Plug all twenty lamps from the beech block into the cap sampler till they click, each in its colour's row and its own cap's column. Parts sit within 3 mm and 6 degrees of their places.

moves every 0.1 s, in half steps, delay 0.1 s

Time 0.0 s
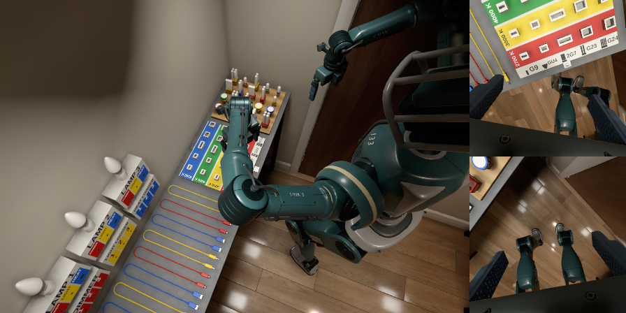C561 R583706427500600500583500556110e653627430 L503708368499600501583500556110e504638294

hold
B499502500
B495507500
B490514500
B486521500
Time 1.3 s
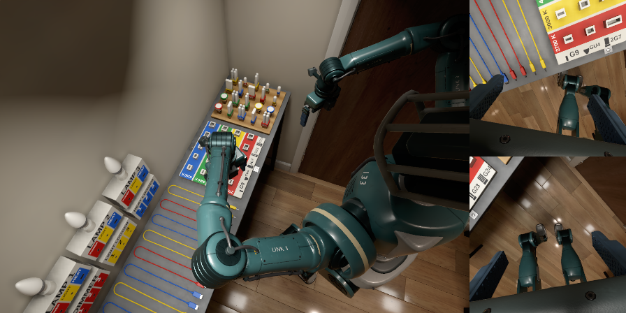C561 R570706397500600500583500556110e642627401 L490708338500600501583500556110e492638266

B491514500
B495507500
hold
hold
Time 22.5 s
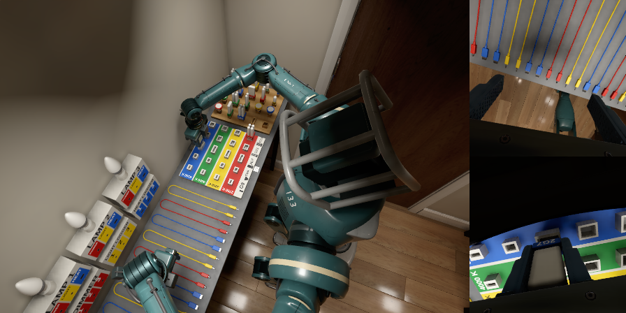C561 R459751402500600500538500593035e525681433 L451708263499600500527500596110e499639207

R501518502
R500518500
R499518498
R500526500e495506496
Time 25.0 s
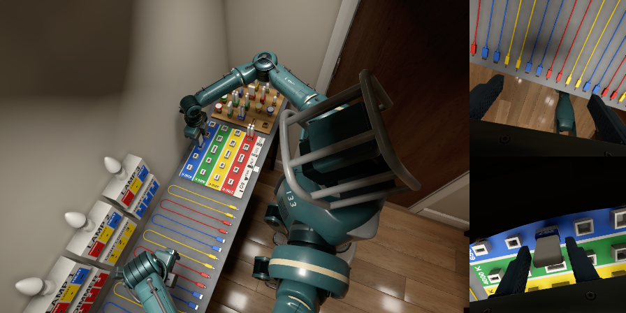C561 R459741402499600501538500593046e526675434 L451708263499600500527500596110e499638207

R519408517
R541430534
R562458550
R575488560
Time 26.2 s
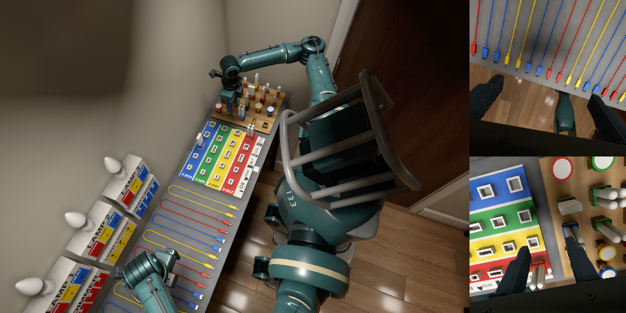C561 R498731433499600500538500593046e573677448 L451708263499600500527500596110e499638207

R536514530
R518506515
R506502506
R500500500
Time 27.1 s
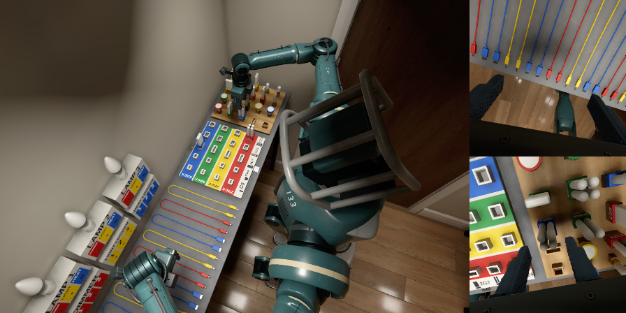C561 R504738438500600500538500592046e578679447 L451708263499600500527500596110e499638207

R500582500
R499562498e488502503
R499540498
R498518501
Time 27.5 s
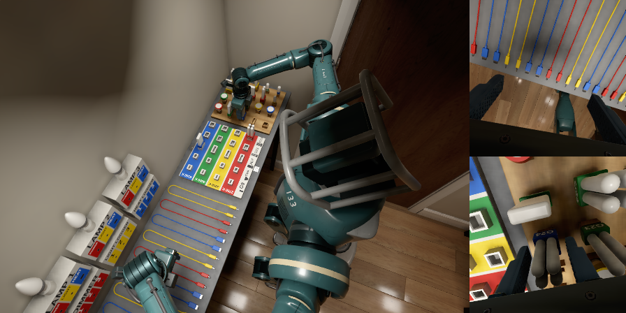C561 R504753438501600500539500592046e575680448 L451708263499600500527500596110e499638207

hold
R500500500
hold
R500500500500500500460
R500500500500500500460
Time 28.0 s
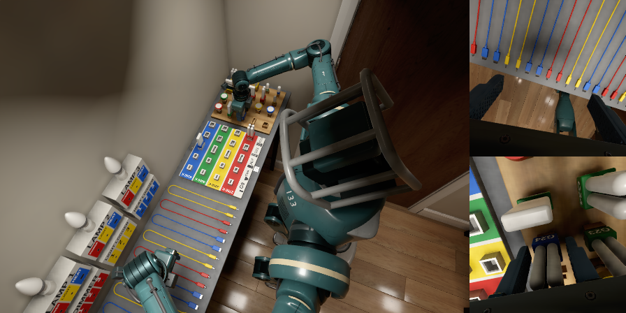C561 R504755438500600500539500592046e575680448 L451708263499600500527500596110e499638207

R500500500500500500460
R500498500500500500467
hold
hold
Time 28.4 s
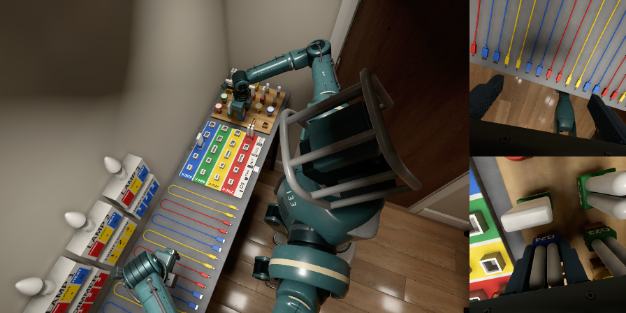C561 R504755438500600500539500592031e575680448 L451708263499600500527500596110e499638207

R500496500
R500474500
R500448500
R497424499
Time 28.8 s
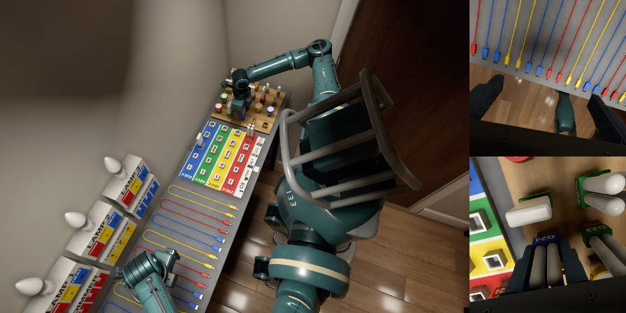C561 R504750438500600500539500592031e576679447 L451708263499600500527500596110e499638207

R489410497
R467418491
R444438484
R422476478500498500500e422484497
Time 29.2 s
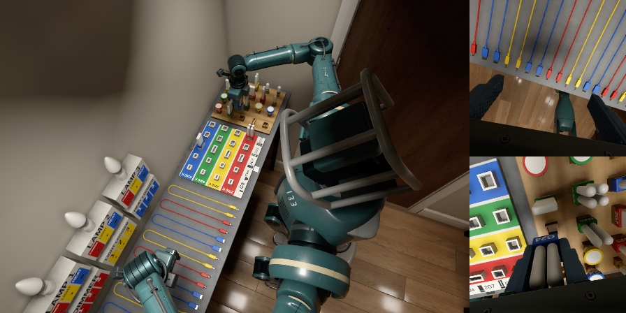C561 R497733436500600500539500592031e571677448 L451708263499600500527500596110e499638207

R411510476e413486493
R409530475
R414540476
R425548479
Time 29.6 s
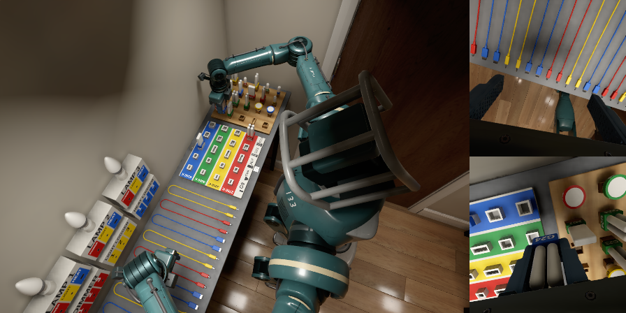C561 R481736432501600500538500593031e556675446 L451708263499600500527500596110e499639207

R441550483
R466548490
R485542495
R496524500
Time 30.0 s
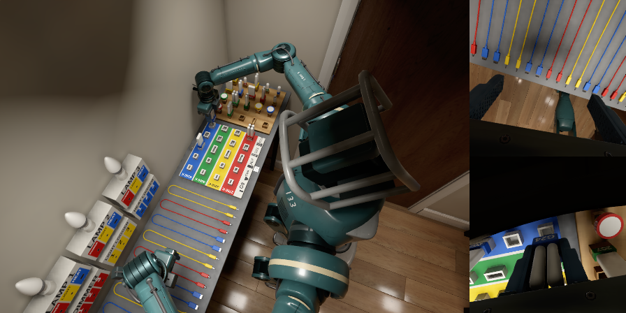C561 R470747429500600500538500593031e542679442 L451708263499600500527500596110e499639207

R498508501
hold
hold
R502504499
R502510499
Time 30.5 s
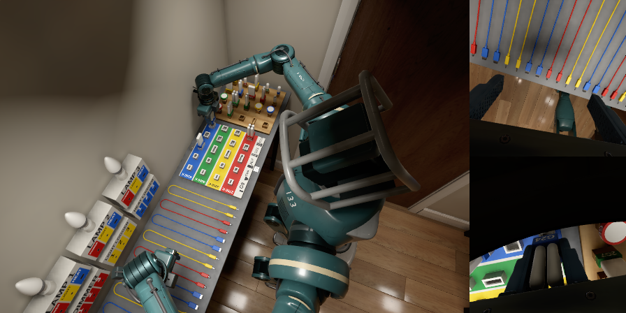C561 R470749429500600500538500593031e542680442 L451708263499600500527500596110e499639207

R500514500
R500518500
R500524500
R500528500
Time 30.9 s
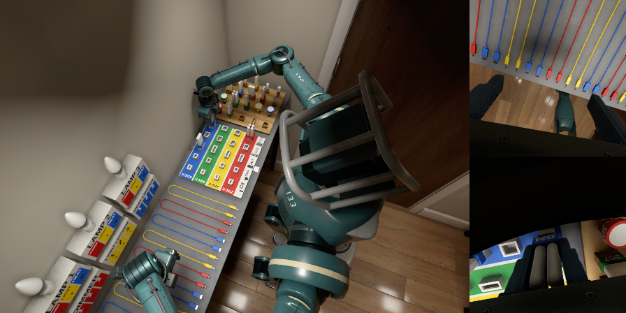C561 R470753429500600500538500593031e542681442 L451708263499600500527500596110e499639207

R500530500
R500530500e496504498
R500530500
hold
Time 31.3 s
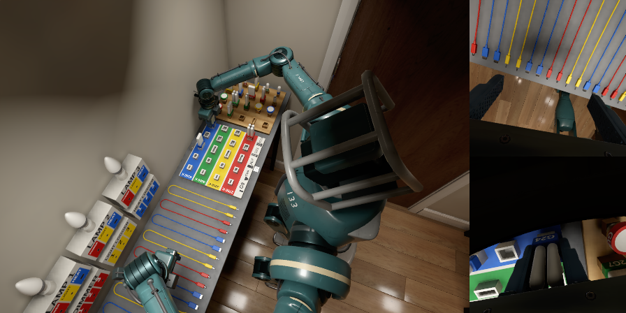C561 R470754429500600500538500593031e541681441 L451708262499600500528500596110e499638207

hold
hold
R500514500
R500498500
R500496500
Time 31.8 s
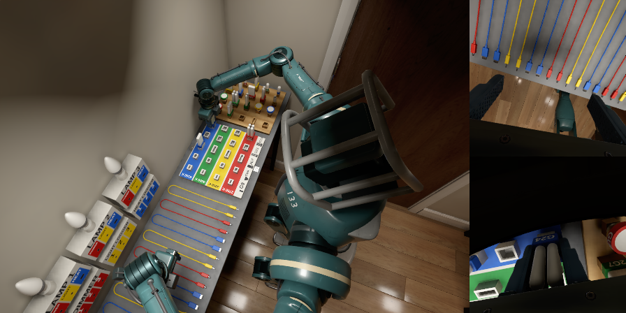C561 R470754429500600500538500593031e541681442 L451708263499600500527500596110e499638207

R500494500
hold
hold
R500494500500500500517
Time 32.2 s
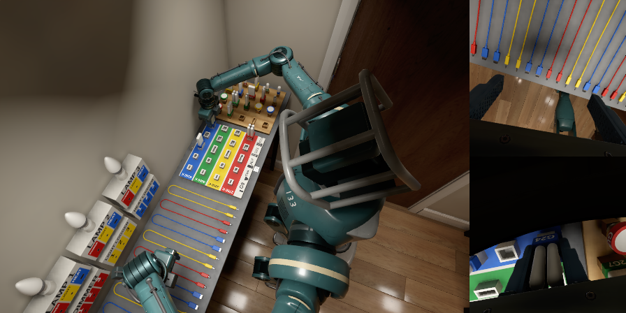C561 R470754429500600500538500593031e541681442 L451708263499600500527500596110e499638207

hold
hold
hold
R500498500
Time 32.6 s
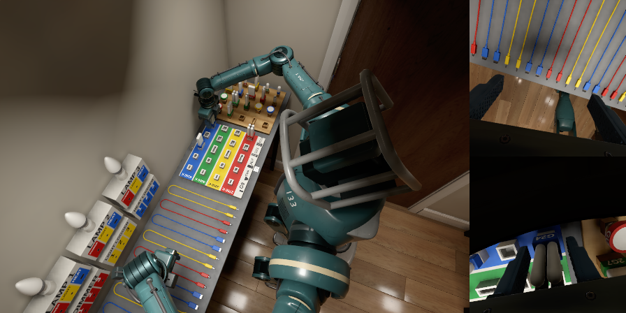C561 R470753429500600500538500593048e541681442 L451708263499600500527500596110e499638207

R500478500
R500452500
R500428500
R504412502
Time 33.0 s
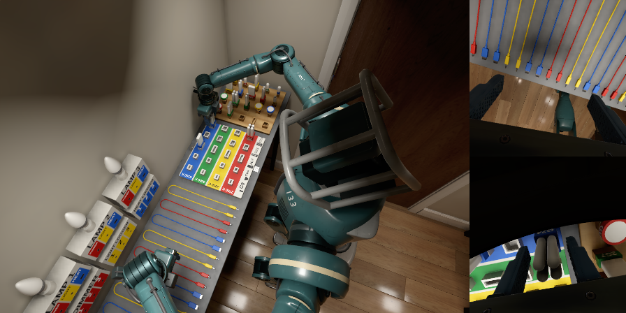C561 R470744429500600500538500593048e542678442 L451708263499600500527500596110e499638207

R515410510e520468507
R528420520e534472510
R549454536e550484514
R567490547
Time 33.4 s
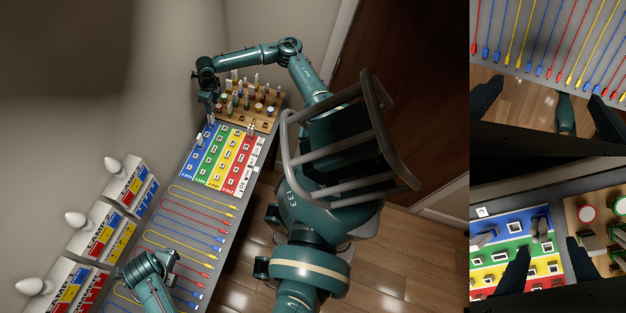C561 R476728433500600500538500593048e550673445 L451708263499600500527500596110e499638207

R568514548
R559522542
R544522532
R532516523
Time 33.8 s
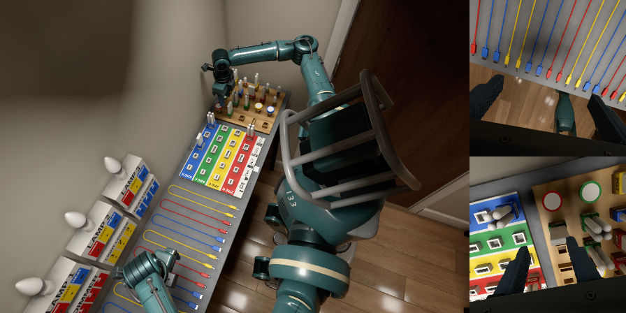C561 R489732442500600500538500593048e563675447 L451708263499600500527500596110e499638207

R519508512
hold
hold
hold
R498538501
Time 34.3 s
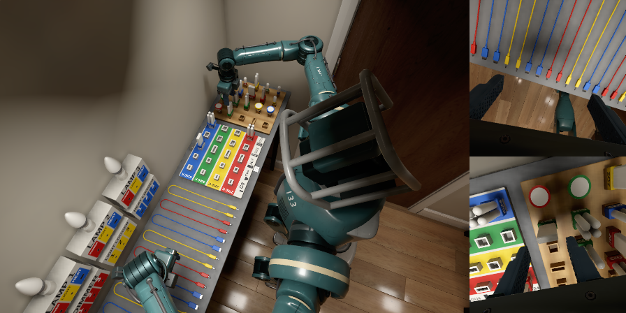C561 R491733444500600500538500593048e566676447 L451708263499600500527500596110e499638207

R498574501
R500590500
R499584498
R501564497
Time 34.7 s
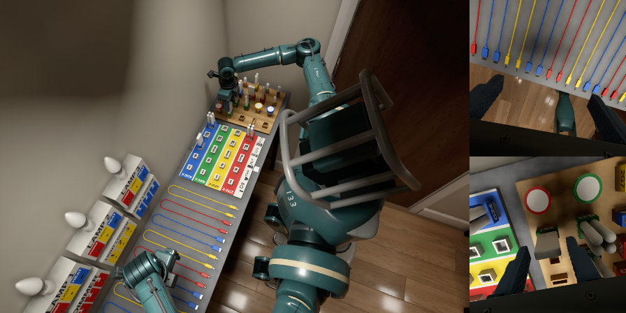C561 R491745444501600500538500593048e564678447 L451708263499600500527500596110e499638207

R500542500
R500520500
R500506500
hold
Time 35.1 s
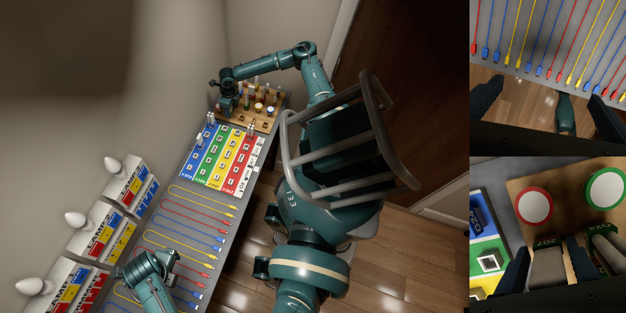C561 R491756444500600500538500593048e563681447 L451708263499600500527500596110e499638207

hold
R500498500500502500460
R500500500500502500460
R500500500500500500460
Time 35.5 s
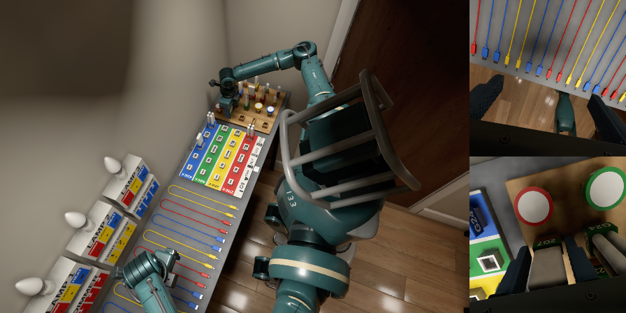C561 R491755444500600500539500592041e563681447 L451708263499600500527500596110e499638207

R500500500500500500464
hold
hold
R500486500
R499460498e505484501
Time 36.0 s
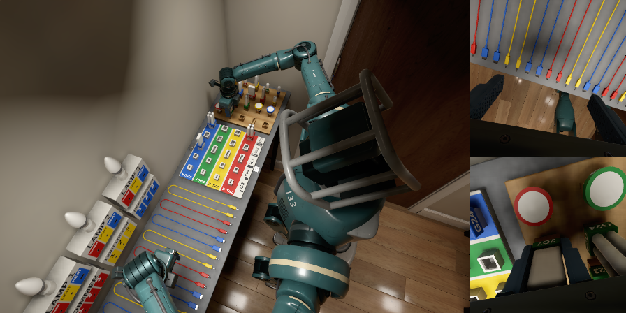C561 R491755444500600500539500592035e563681447 L451708263499600500527500596110e499638207

R495434487e504478502
R488424468e495480499
R478438443e482484497
R470466418
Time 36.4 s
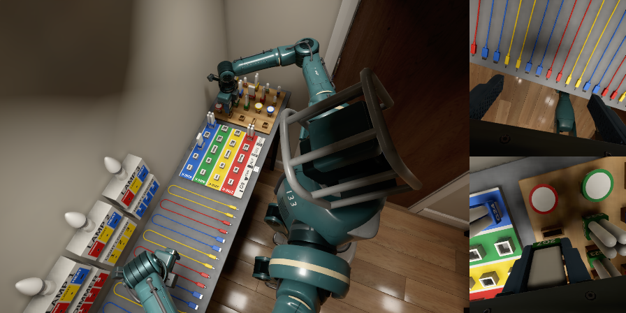C561 R489742439500600500539500592035e562676447 L451708263499600500527500596110e499638207

R466496406
R464514403
R465524405
R468528405498498501500e432504480
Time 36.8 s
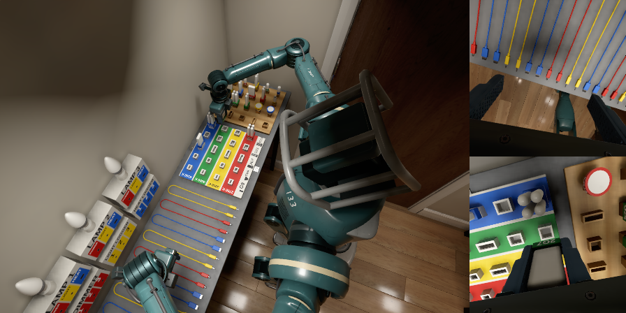C561 R482741419501600500539499592035e549677445 L451708263499600500527500596110e499638207

R468528410e433504477
R469526416e436508475
R475524434e449508477
R484524454
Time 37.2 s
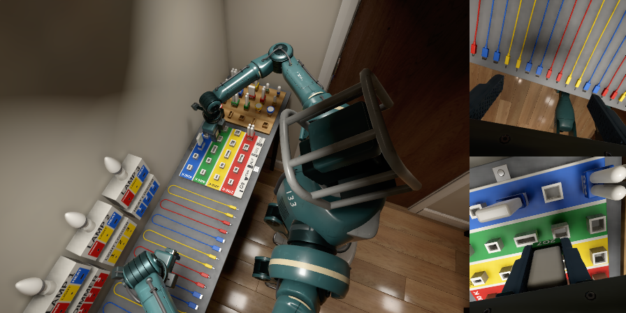C561 R475747401500600500538500593035e536678439 L451708263499600500527500596110e499638207

R493518476
R497510490
hold
hold
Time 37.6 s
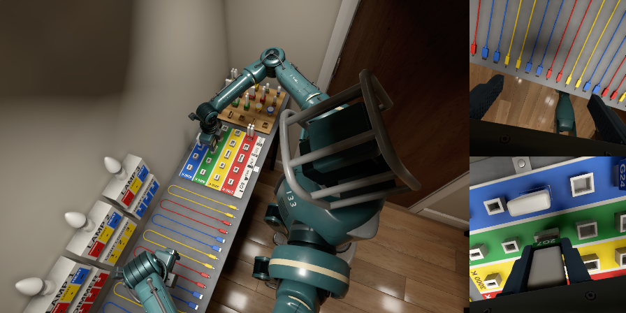C561 R473750396500600500538500593035e533679438 L451708263499600500527500596110e499638207

hold
R501504502
R501508502
R500514500
R500518500
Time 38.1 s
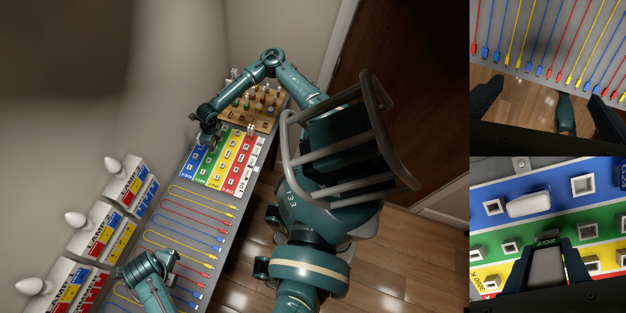C561 R473751396500600500538500593035e533680438 L451708263499600500527500596110e499638207

R500518500
R500518500
R500524500
R500530500
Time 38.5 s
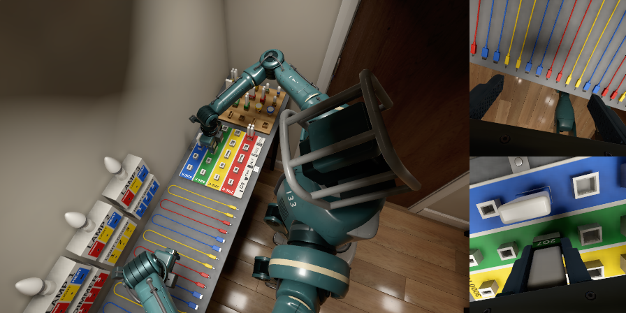C561 R473755396500600500538500593035e533681438 L451708263499600500527500596110e499638207

R500532500
hold
hold
hold
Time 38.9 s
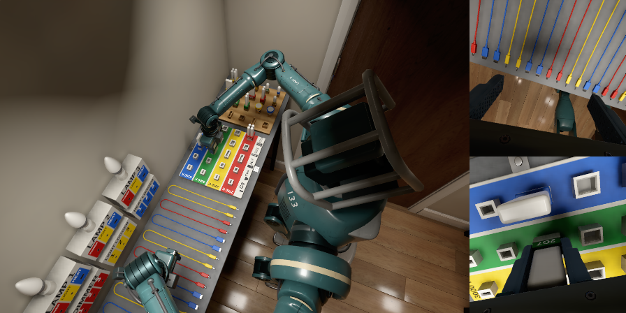C561 R473755396500600500538500593035e533681438 L451708263499600500527500596110e499638207

R500514500
R500500500
R500496500
hold
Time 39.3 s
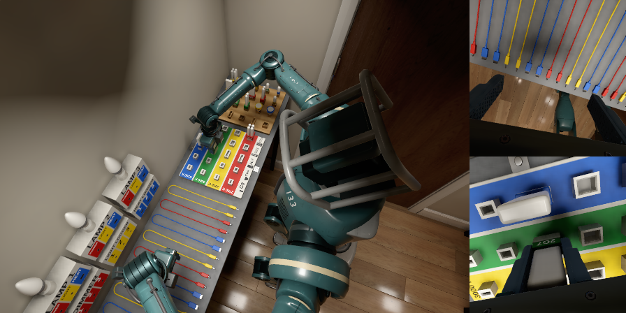C561 R473755396500600500538500593035e533682438 L451708263499600500527500596110e499638207

hold
hold
R500496500500500500512
hold
R500496500
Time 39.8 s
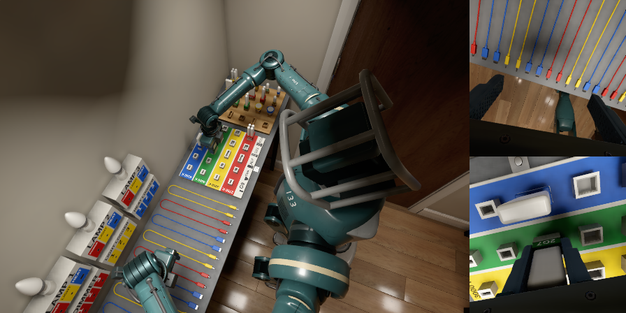C561 R473755396500600500538500593038e533681438 L451708263499600500527500596110e499638207

hold
R500496500
R500472500
R500442500e506472503 Le502500499
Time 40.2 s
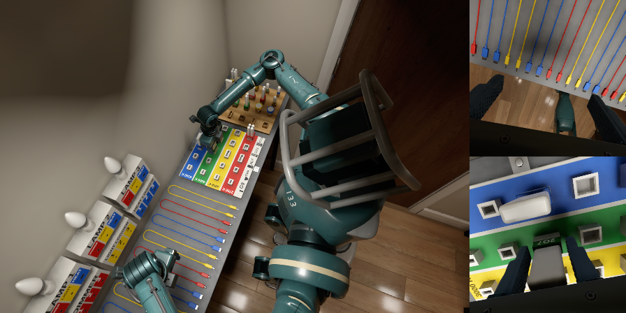C561 R473754396500600500538500593047e533681438 L451708263499600500527500596110e499638207

R500414500e510462506
R500398504e512456505
R502398520
R504408539
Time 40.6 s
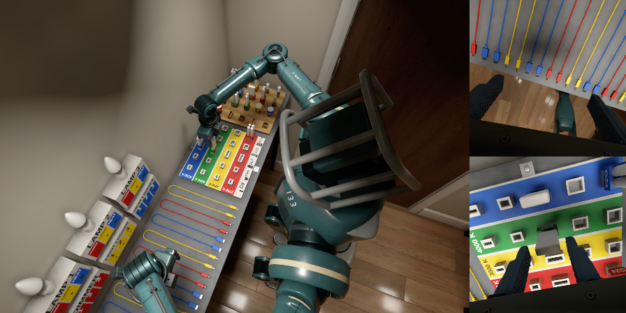C561 R473734397499600500538500593047e536672439 L451708263499600500527500596110e499639207

R506442569
R507478595
R508508609
R508524609e541508515
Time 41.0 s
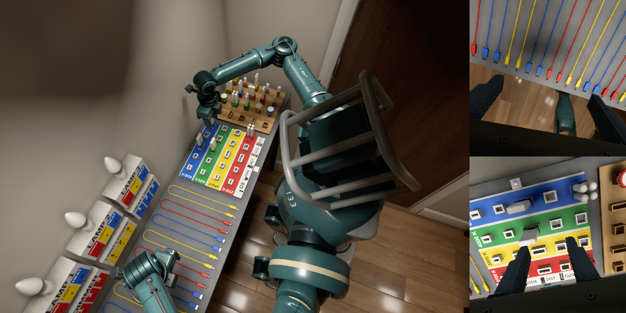C561 R474724410500600500538500593047e542670442 L451708263499600500527500596110e499638207

R508532604
R507532603
R507532598
R506528589
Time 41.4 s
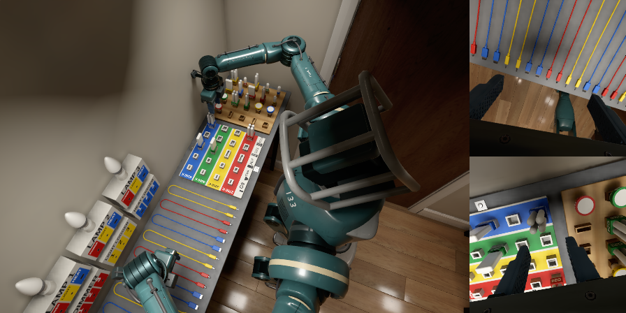C561 R477731435500600499538501593047e551674445 L451708263499600500527500596110e499639207

R507524570
R504516551
R502508527
hold
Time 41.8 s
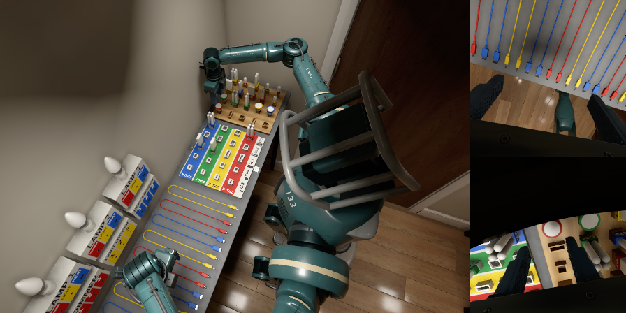C561 R478735449500600500538500593047e552676445 L451708263499600500527500596110e499639207

R500500500
hold
R500504500
R499528498
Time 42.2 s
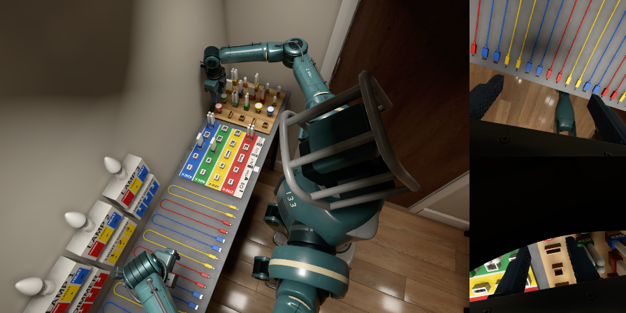C561 R478735449500600500538500593047e552676445 L451708263499600500527500596110e499639207

R499554498499502498500e492506498
R500566500e490512499
R500566500
R502554499
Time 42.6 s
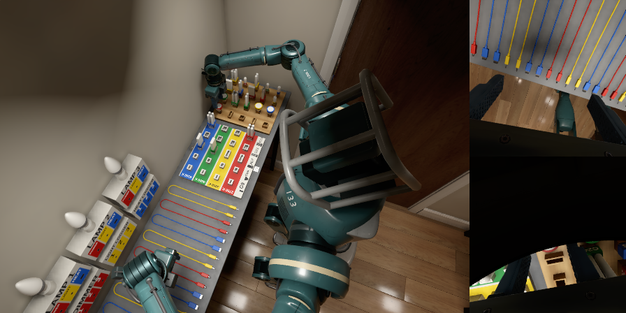C561 R478748449501600499539500592047e551679445 L451708263499600500527500596110e499638207

R499536498
R500518500
R500506500
hold
